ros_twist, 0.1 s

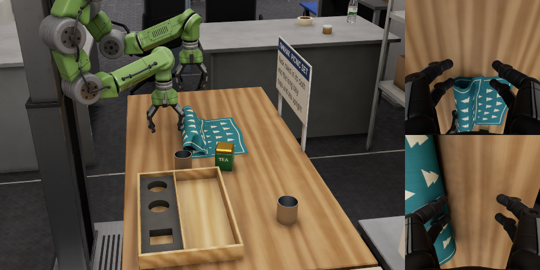R 280 -53 55, 0 0 -100, -100 -1 0, 79, tips 18 -47 147, 18 47 146, -18 49 146, -18 -48 146. L 393 175 126, 0 0 -100, 100 0 0, 63, tips 18 39 147, 18 -40 147, -18 -40 147, -18 40 147. Base. Camera 269 -1614 806, 8 89 -45, 99 -10 -2

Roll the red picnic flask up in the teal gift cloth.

right_twist: {linear: {x: 0.070, y: 0.000, z: 0.036}, angular: {x: 0.00, y: 0.00, z: 0.00}}
right_gripper: {position: 0.079}
right_thumb: {thumb_x: 0.000, thumb_y: 0.000, thumb_z: 0.000}
right_index: {index_x: 0.000, index_y: 0.000, index_z: 0.000}
right_middle: {middle_x: 0.000, middle_y: 0.000, middle_z: 0.000}
right_ring: {ring_x: 0.000, ring_y: 0.000, ring_z: 0.000}
left_twist: {linear: {x: 0.000, y: 0.000, z: 0.000}, angular: {x: 0.00, y: 0.00, z: 0.00}}
left_gripper: {position: 0.063}
left_thumb: {thumb_x: 0.000, thumb_y: 0.000, thumb_z: 0.000}
left_index: {index_x: 0.000, index_y: 0.000, index_z: 0.000}
left_middle: {middle_x: 0.000, middle_y: 0.000, middle_z: 0.000}
left_ring: {ring_x: 0.000, ring_y: 0.000, ring_z: 0.000}
cmd_vel: {linear: {x: 0.000, y: 0.000}, angular: {z: 0.00}}
